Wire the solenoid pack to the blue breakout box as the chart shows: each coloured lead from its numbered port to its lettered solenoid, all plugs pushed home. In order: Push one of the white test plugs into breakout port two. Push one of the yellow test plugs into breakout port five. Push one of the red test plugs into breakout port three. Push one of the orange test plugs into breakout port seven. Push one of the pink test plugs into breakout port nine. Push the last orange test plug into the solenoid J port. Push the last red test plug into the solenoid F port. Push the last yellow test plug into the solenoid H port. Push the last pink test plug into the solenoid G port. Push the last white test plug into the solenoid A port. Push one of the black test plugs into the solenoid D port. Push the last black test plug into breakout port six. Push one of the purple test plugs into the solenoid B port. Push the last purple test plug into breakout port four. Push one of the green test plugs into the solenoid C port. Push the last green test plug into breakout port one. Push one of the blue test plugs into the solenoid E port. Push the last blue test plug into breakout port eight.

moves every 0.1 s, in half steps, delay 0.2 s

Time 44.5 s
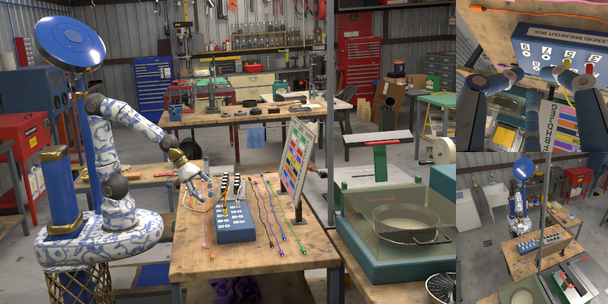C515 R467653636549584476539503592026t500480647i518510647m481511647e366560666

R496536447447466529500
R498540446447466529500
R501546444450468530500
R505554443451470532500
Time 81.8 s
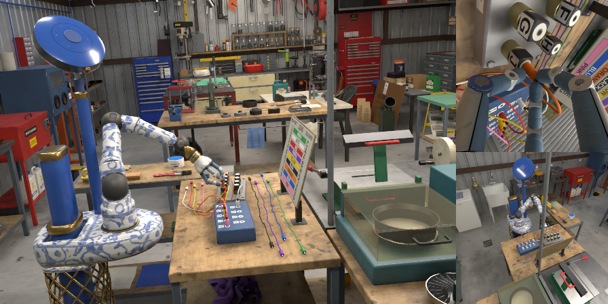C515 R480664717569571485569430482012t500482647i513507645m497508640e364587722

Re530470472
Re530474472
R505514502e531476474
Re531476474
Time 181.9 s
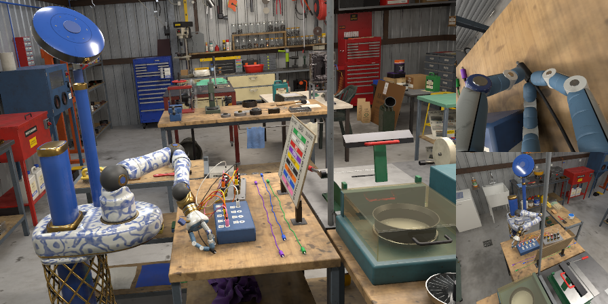C515 R470691609543567440461574555008t500481646i508502643m491502643e429631725

Ri483496490
Ri483497490m517497490
hold
hold
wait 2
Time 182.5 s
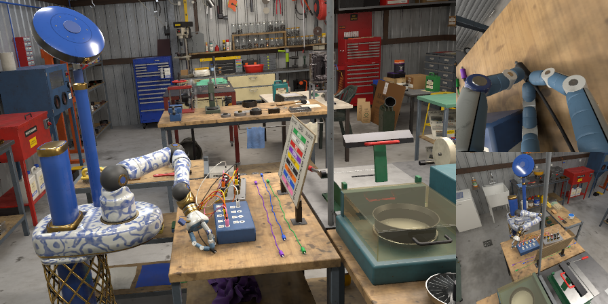C515 R470691609543567440461574555008t500480647i508500642m491500643e429631725

R502480499509506491500
R502456499520514482500
R499434498528520476500
R499414498531524474500e489360463
R500396500536528471500e464338451
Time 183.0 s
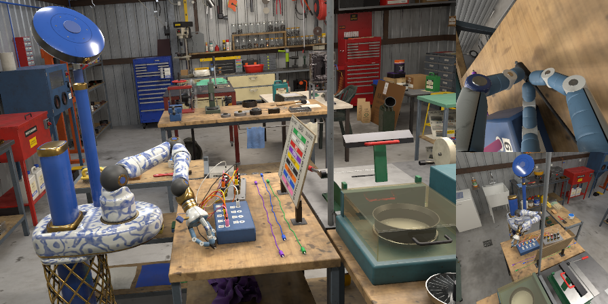C515 R471682609546569444475570567008t500480647i508500642m491500643e430616721

R499386498539530472500e437334444
R501380497538530474500e418354447
R500380496537528475500e420396459
R502378495537528475500e441438476
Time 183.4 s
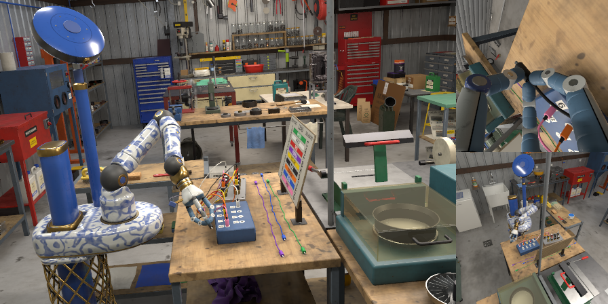C515 R470658609550574455505550587008t500480647i508500642m491500643e418582710

R501382497538530477500
R502392499542534477500
R505412504546536477500
R511442517549538477500
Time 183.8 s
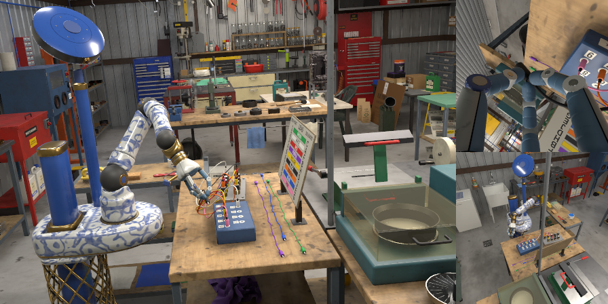C515 R470635609554576464529524593008t500480647i508500642m491500642e409573706

R519470538548538480500
R533488568548536480500
R544498592548534480500
R549506601549534485500
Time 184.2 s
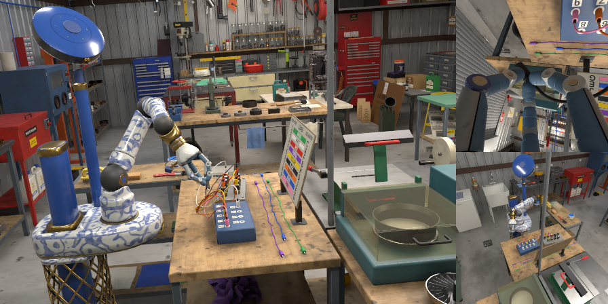C515 R473624615558578476555484582008t500480647i508500642m491500643e409572705

R550512603548534487500
R543522590550534486500
R537538571552534487500
R536558544553534489500
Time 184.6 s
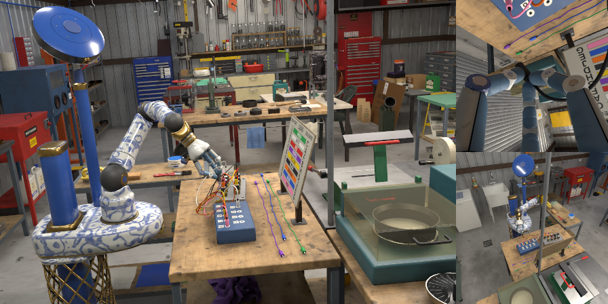C515 R484627640563577490571448548008t500480647i508500642m491500643e406580716

R540576523551530493500
R547590511536520494500
R551596506519512497500e557520480
R539588504509506500500e555532492
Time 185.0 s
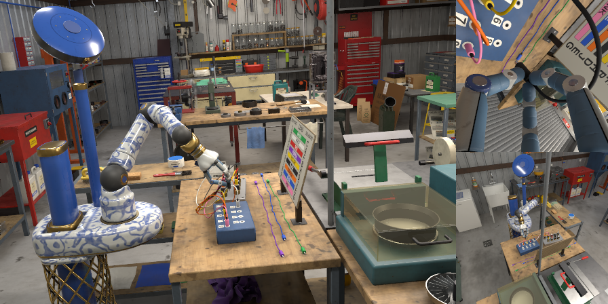C515 R494643646567574503574433511008t500480647i508500642m491500643e411579713

R522580502e545534498
R509564500e532530500
R504548500
R503526501
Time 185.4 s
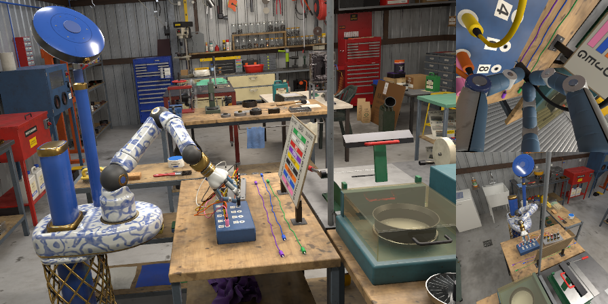C515 R500660647567574504574433505008t500480647i508500642m491500643e421586711

hold
hold
R499500498
hold
R500506500501500502500
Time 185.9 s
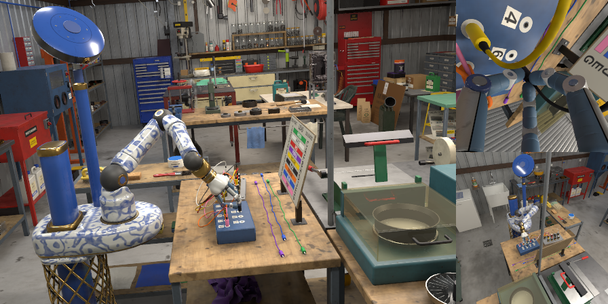C515 R500664647567574504574433506008t500480647i508500642m491500643e423588711

R501510502504500503500
hold
hold
hold
R501504502496500500500
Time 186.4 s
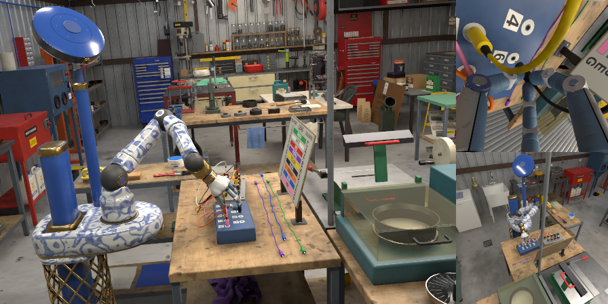C515 R500665647566575505575434505008t500480647i508500642m491500643e423588711

R503508501493500499500
R501508502
R500506500
R499508498
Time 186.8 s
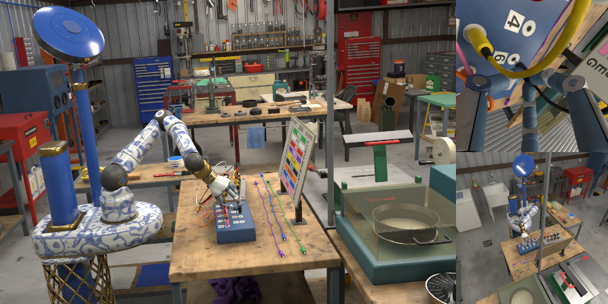C515 R500666647566575502575434507008t500480647i508500642m491500643e423589712

R499510498
R500510500
R500508500
hold
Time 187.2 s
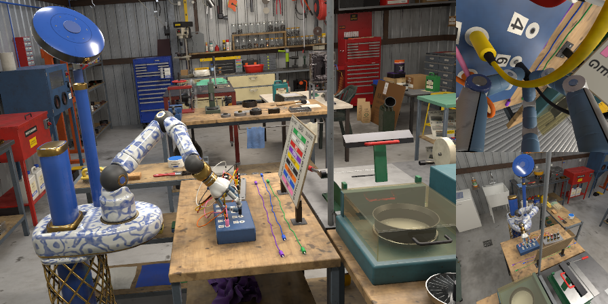C515 R500667647566575502575434507008t500480647i508500642m491500643e424590712

R500504500
hold
hold
R500510500
R499516498
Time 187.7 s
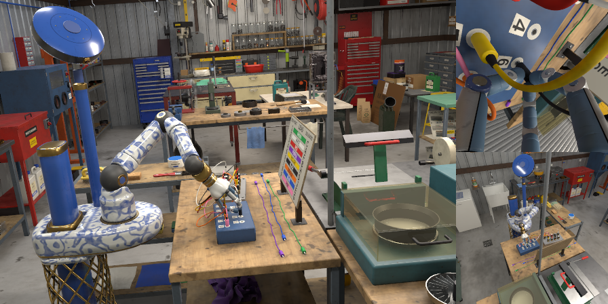C515 R500668647566575502574434507008t500481647i508501642m491500643e424590712

R497518499
R498520501e510518506
R498524501e510520506
R500522500
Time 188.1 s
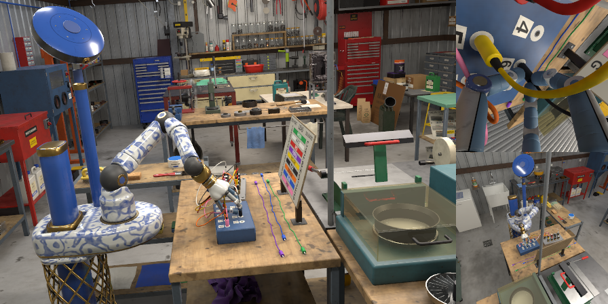C515 R500670647567574502574433507009t500481647i508503643m491503643e425592713

hold
hold
hold
R505502502t500501500i509504504m492504504
R508490502i510505504m490505504
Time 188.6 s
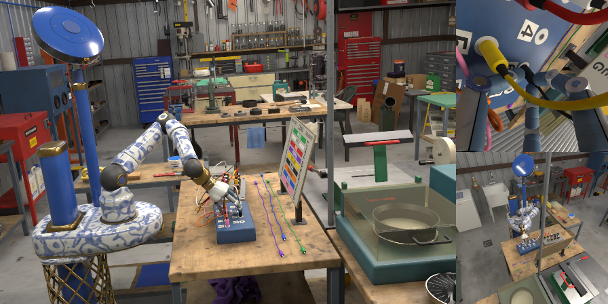C515 R499671647567574502574433507010t500481646i508506643m491505643e426593713

R506488503i512506505m489507505
R501488502t500501500i506504502m494504502
R488474500i501500500m500501500
R474454498i498499499m503499499e471472505
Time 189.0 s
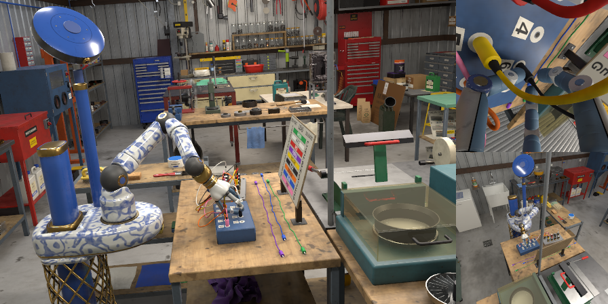C515 R500669647566575502575434507024t500481647i518510647m482510647e424591712

R462434498i497499499e456462506
R455420497e443454504
R451412498e434454505
R449410499e435464506
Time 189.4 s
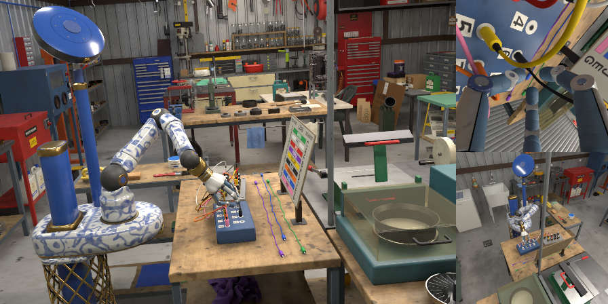C515 R494658647567575502574434507021t500482647i516509647m484510647e415583713

R456420499e445476508
R467436498t500499500e461486508
R480462497
hold
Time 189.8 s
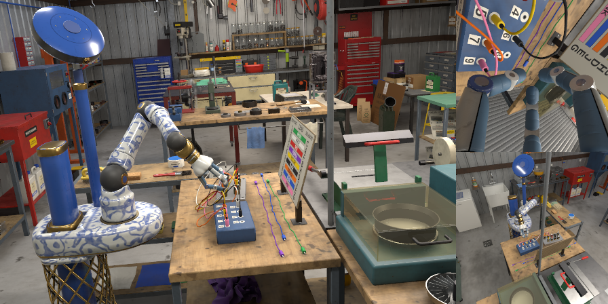C515 R483639647567575502574433507020t500482647i516509646m484509647e403577715

hold
hold
hold
Re495494496
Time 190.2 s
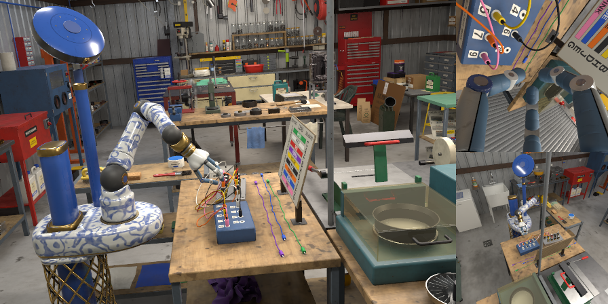C515 R482636647566575502574434507021t500482647i516509646m484509647e402577715

Re470466475
Re445438450
R500498500e436430435
R501500502498498501500e440438428
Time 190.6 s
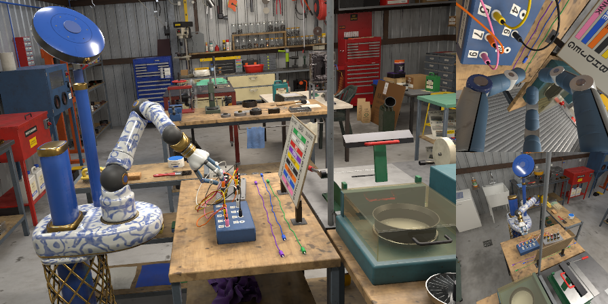C515 R482636647566575502574434507021t500481647i516509646m484509647e396569709

Re445446425
Re449456425
Re457464426
Re464472431
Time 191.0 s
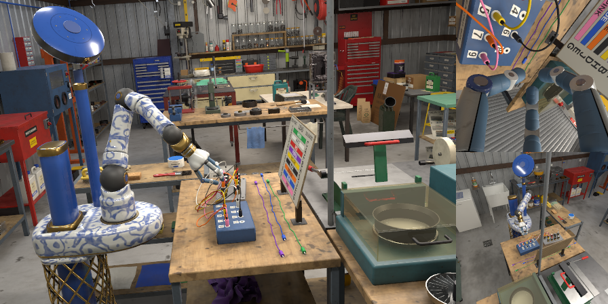C515 R482636647566575503575434507021t500481647i516509646m484509647e383557693

Re470478437
Re476484445
R503502501e486492462
Re493498483
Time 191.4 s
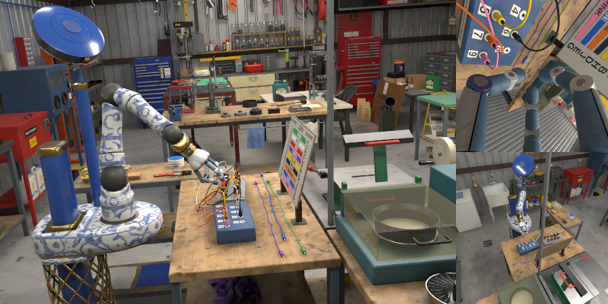C515 R482636647566575503575434507021t500481647i516509646m484509647e377552679

R500500500
hold
hold
R514506504487500493500t500501500i499499500m501499500
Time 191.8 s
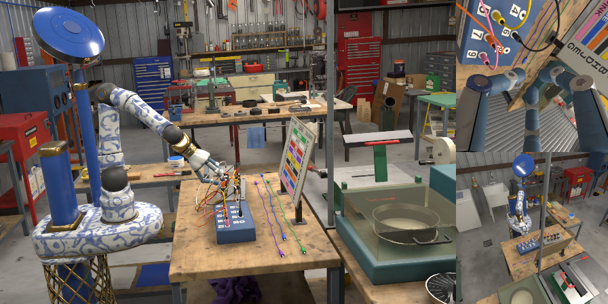C515 R482636647566575502575434507021t500481647i516509646m484509647e376552676

R527510508474498487500t500503499i496497498m505497498
R533508507464498485500t500501500i499499500m501499500
R536502503459498484500e511492450
R541488496451498486500e520492450
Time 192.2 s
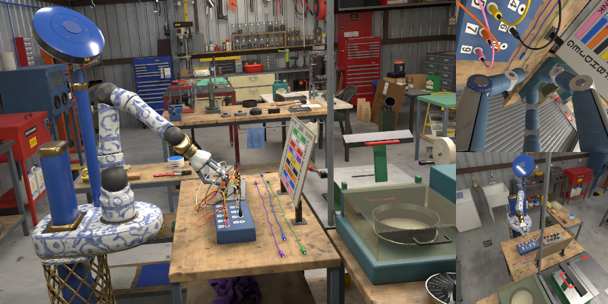C515 R486638647571571494570431516016t500483646i514508646m486508646e377551674

R546470484444500490500
R546450472438502495500
R544434460435502502500
R543428449435502511500e540508432
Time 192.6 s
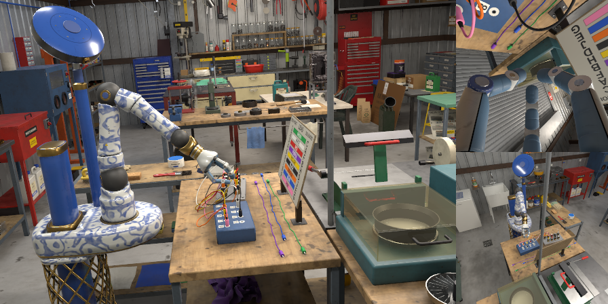C515 R494635645576559473565435539017t500483646i514508646m486508647e380550666

R543428446436502517500e549514432
R548442446437502523500e565522427
R552464449439500527500
R557492455443496534500
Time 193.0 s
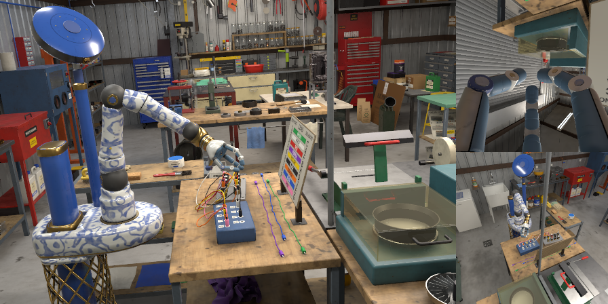C515 R504618633570544445570470565017t500483646i514508646m486508647e393553648

R561516462449494540500
R558540468457492547500e593556453
R551560472465490552500e586562457
R543572474472488557500e580568458
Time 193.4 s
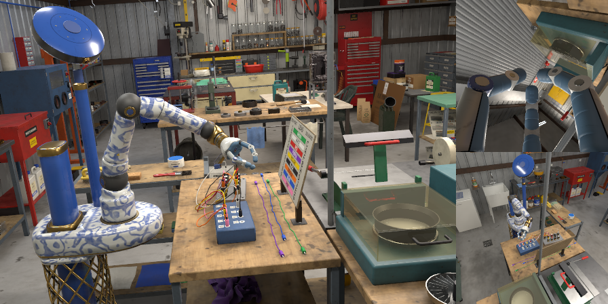C515 R516618623561539431569517570017t500483646i514508646m486508647e412563636

R536580478480488559500e573570467
R532588480485490561500e573578471
R528594480488492561500e572584481
R524602478493492561500e569590489
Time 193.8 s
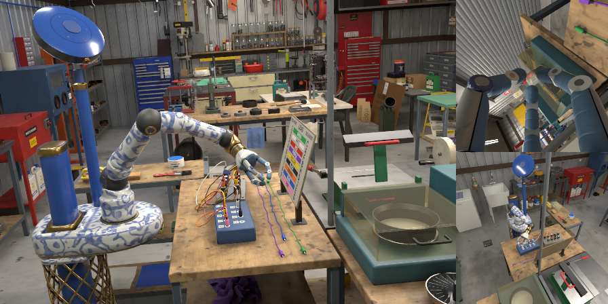C515 R525635618547550427546557569017t500483646i514508646m486508647e429579628

R521608477494492560500e566600495
R519610471496492555500
R515610469497494545500
R511598471497496531500
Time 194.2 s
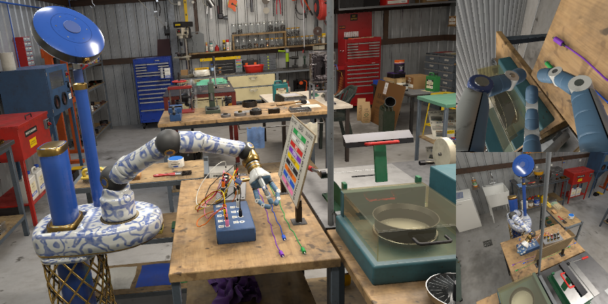C515 R529655613527562427515573567017t500483646i514508646m486508647e441595626

R508582473498498522500
R507562476500498512500
R505548479
R501528486
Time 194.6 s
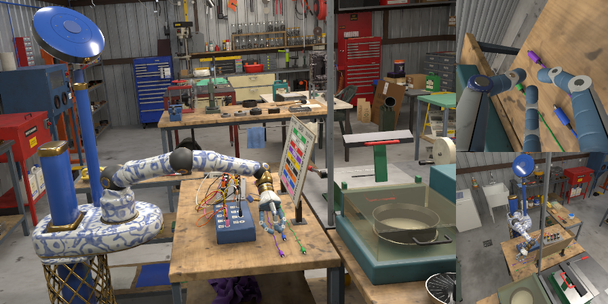C515 R532679606511567426491574566017t500483646i514508646m486508647e451615630

R501510493
hold
R500498500500500500500
hold
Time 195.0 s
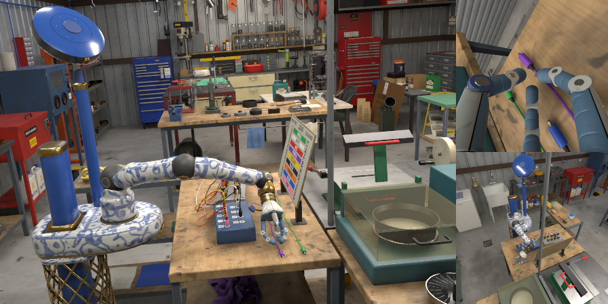C515 R533684603511567426491574566017t500483646i514508646m486508647e451618629

hold
R501500497
R501502490
R502506483
R502508478
R504510477
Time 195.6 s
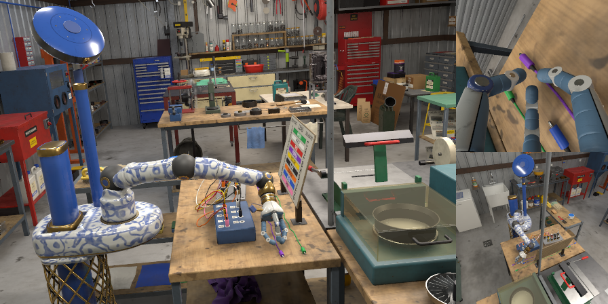C515 R533684602511567426491574566017t500483646i514508646m486508647e451618629

R504514477
R504516482
R502516487
R501514493
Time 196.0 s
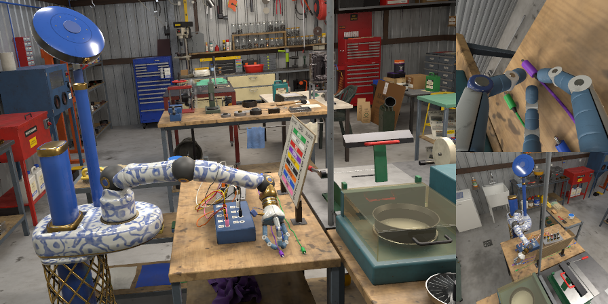C515 R533687597511567426491574566017t500483646i514508646m486508647e451621628

R500512496
R501512497
Ri501503501m499503501
Rm499505501
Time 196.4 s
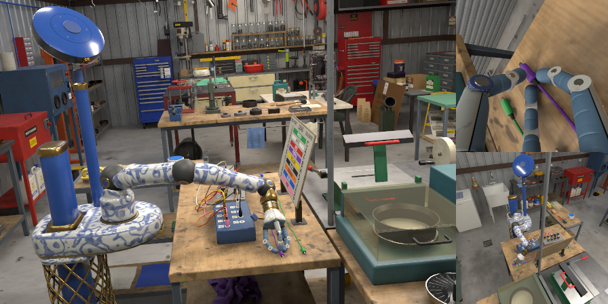C515 R534689596511567426491574566015t500483646i514506645m486505646e451622628

Ri501506502m498506502
Ri499504502m500504502
Ri482494490m518493490
hold
Ri487495492m514494491
Rt500501500i489499495m512499494
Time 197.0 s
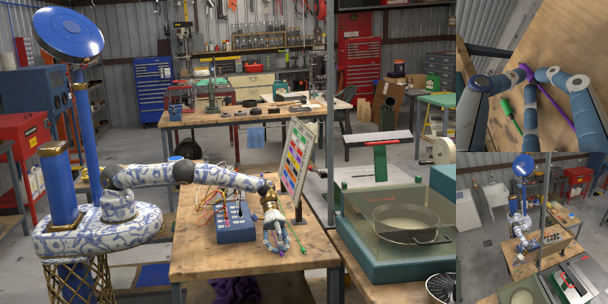C515 R534690596511567426491574566008t500483647i509503643m491503643e451623628

Ri489500495
hold
hold
hold
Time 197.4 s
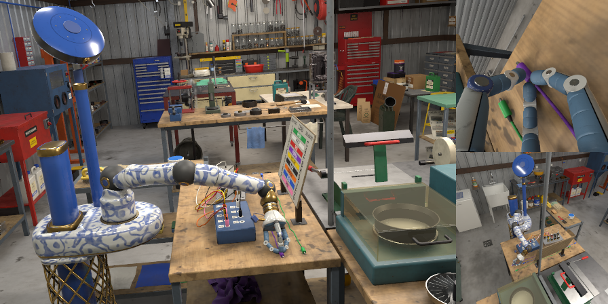C515 R534690595511567426491574566008t500483647i509502643m491502643e451623628

hold
Ri485495492m514495492
Ri482495489m518495489
hold
Ri483496489
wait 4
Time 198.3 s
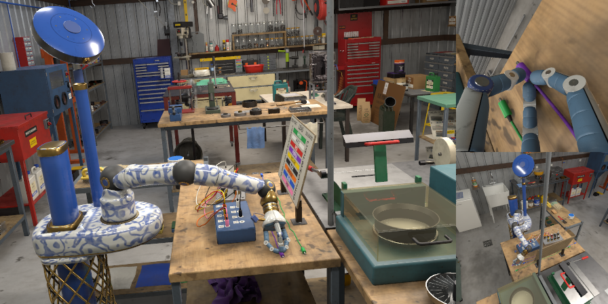C515 R534690595511567426491574566008t500482647i509501643m491501643e451623628

hold
R499474498500498500500
R498448496499494498500
R498430492495488496500
R499416487492480493500
R499404482488472491500
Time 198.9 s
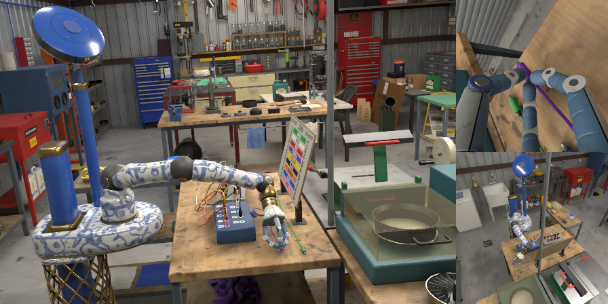C515 R534683595514566426489575565008t500482647i509501643m491501643e450619626

R497396479482468487500e441428451
R498392476475466484500e435432453
R500392475471466481500e437430469
R498394480467470482500e443436484
